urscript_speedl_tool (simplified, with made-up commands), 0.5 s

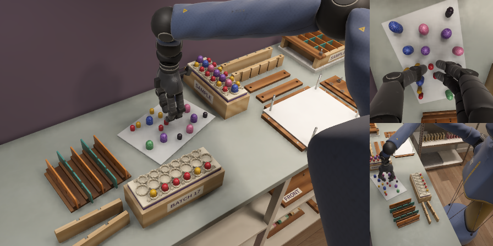R -21 802 888, 0 100 -1, 52 0 -85, 18, tips 0 -21 177, 15 19 178, -15 20 179. Camera 866, 3 69 72, 100 -4 0

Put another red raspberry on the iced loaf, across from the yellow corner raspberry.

speedl(in_tool([0.000, -0.001, 0.053, 0.00, 0.00, 0.00]), a=5)
rq_move(225)
set_thumb([0.000, 0.000, 0.000])
set_index([0.000, 0.000, 0.000])
set_middle([0.000, 0.000, 0.000])
